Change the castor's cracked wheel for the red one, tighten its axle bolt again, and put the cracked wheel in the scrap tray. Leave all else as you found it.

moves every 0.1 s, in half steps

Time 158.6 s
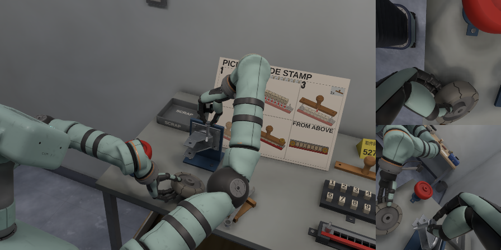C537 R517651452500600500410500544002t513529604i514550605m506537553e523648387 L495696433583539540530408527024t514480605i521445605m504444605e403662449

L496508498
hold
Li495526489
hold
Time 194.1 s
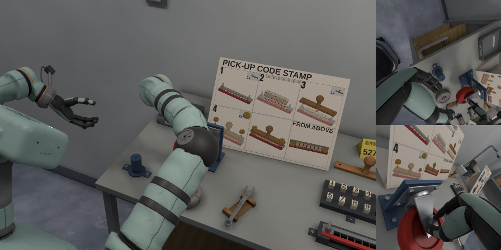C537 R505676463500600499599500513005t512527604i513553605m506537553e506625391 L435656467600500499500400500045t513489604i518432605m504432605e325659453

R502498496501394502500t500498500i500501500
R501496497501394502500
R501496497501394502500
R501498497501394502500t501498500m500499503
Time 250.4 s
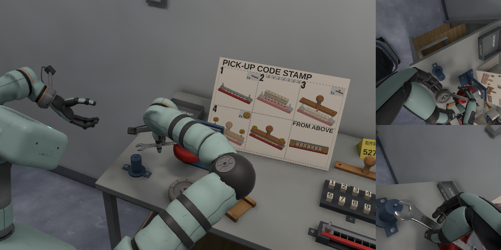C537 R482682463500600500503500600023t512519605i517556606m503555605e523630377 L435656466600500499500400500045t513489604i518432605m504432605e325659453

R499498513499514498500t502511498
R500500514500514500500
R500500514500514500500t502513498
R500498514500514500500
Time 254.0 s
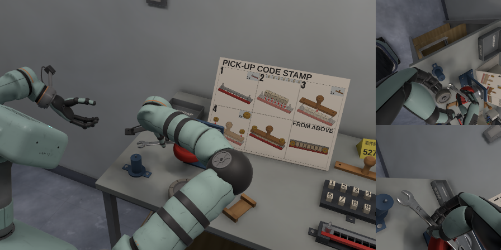C537 R485680464514599504503495600012t512526605i517550606m503550605e521628378 L435656466600500499500400500045t513489604i518432605m504432605e325659453

Rt500500499i500499499m500495500
Rt501503499i500498499m500499499
R501498497t501508498i500496498
Rt501512497i500493498m500499499
Rt501513497i500492498m500497499
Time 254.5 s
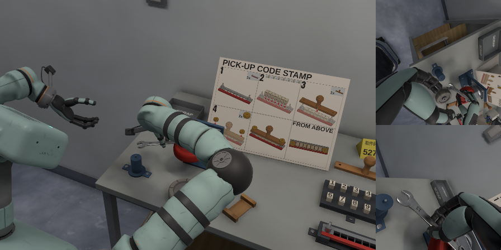C537 R485680464514599504503495600010t512527604i518549605m503550605e521628378 L435656466600500499500400500045t513489604i518432605m504432605e325659453

hold
Rt502511497
Ri499494498
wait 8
R501494497499500506500
R501488497500500510500
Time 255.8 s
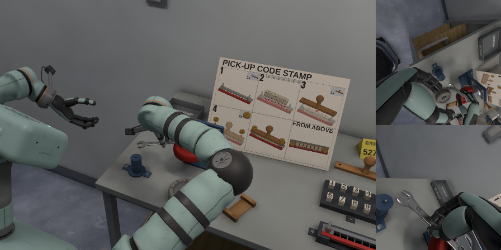C537 R485679464512599504503496600009t513527605i518549606m503549605e522628377 L435656467600500499500400500045t513489604i518432605m504432605e325659453

R502488499500500510500
R502490499500500507500
R501492497
R501492497
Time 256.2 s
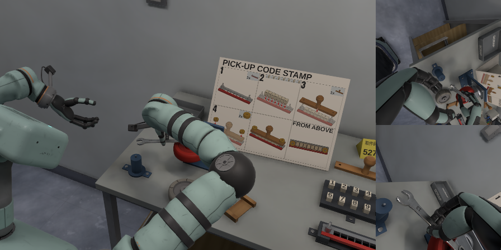C537 R485678464507600504503496600009t513527605i518549606m503549605e523628376 L435656467600500499500400500045t513489604i518432605m504432605e325659453

R499492496
R498494497
R498494497
R499494498
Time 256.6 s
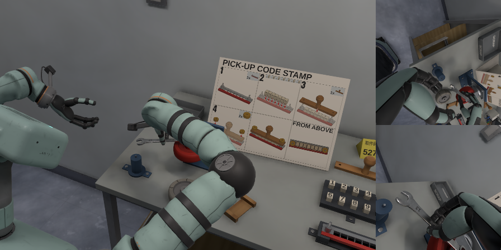C537 R485677464507600504503496600009t513527605i518549606m503549605e523628376 L435656467600500499500400500045t513489604i518432605m504432605e325659453

R499494498
R499494498
R501494497
R502492496501500502500
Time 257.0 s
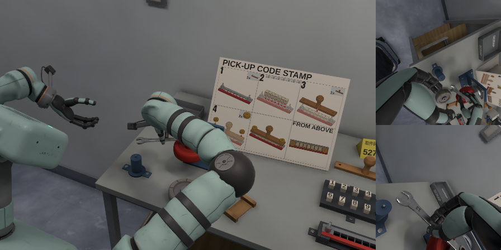C537 R485677464507600504503496600009t513527605i518549606m503549605e522628376 L435656467600500499500400500045t513489604i518432605m504432605e325659453

R502492496
R502494496499500503500
R501494497
R499494498499500503500
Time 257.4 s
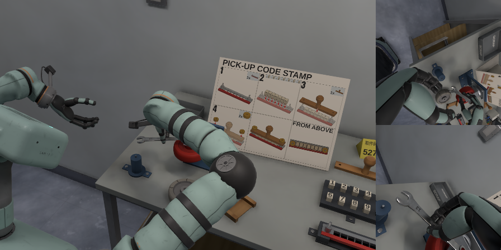C537 R485676464505600504503496600009t513527605i518549606m503549605e523628376 L435656467600500499500400500045t513489604i518432605m504432605e325659453

R499494498
R499494498501500502500
hold
hold
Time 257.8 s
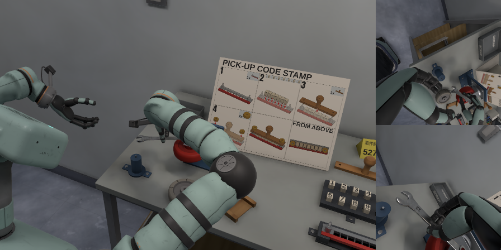C537 R485675464504600504503496600009t513527605i518549606m503549605e523628376 L435656467600500499500400500045t513489604i518432605m504432605e325659453

hold
Lt500505501i500493500m500497500
Lt500519499i500479496m500486498
Lt498530493i500468490m500474494
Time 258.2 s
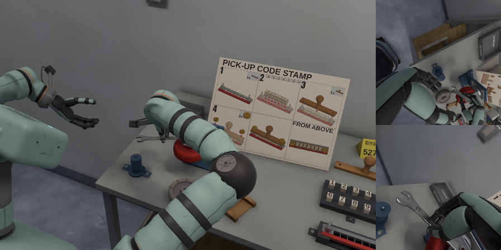C537 R485675464504600504503496600009t513527605i518549606m503549605e523628376 L435656467600500499500400500058t513496605i518424605m504428605e325659453

Lt498532488i500470488m500467490
Lt498524486i500478488m500472488
Lt501513490m500482490
hold
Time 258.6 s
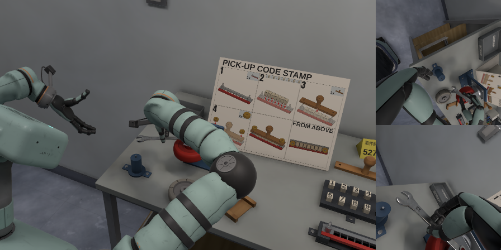C537 R485675464504600504503496600009t513527605i518549606m503549605e523628376 L435656467600500499500400500081t511529591i518392591m504392593e325659453

Lt502502498m500497498
R499496496 Lt501498502i500503502m500502502
R499488496 Lt500495504i500504503m500502502
R501478497500502500500 Lt500499501i500502502
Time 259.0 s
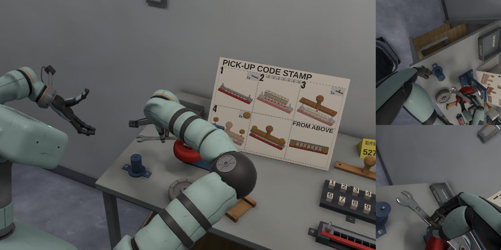C537 R485675464504600504503496600009t513527605i518549606m503549605e523628375 L435656467600500499500400500081t513529592i518393592m504391592e325659453

R507468493500508500500 Lt500495503i500504502m500503501
R515464487500516500500 Lt500486508i499510505m500507503
R534474475499532503500 Lt500499500i500501501m500501501
R549486465499548503500e499474474 L501498497498498501500t500505497i500496498m500498500
